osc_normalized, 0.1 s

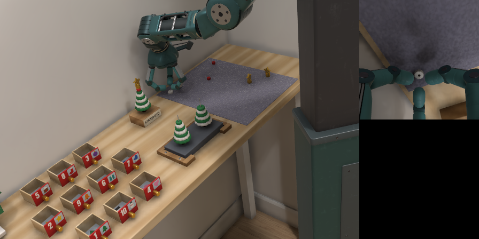R 445 347 871, 0 0 -100, -97 25 0, 20, tips 0 -18 137, 16 9 137, -16 9 137. Base. Camera -827 353 1592, 83 -1 -55, -13 -98 -17

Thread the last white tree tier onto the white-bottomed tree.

[-0.001, 0.000, -0.024, -0.001, 0.001, 0.007, 0.73, 0.000, 0.000, 0.000, 0.000, 0.000, 0.000, 0.000, 0.000, 0.000, 0.000, 0.000, 0.000]
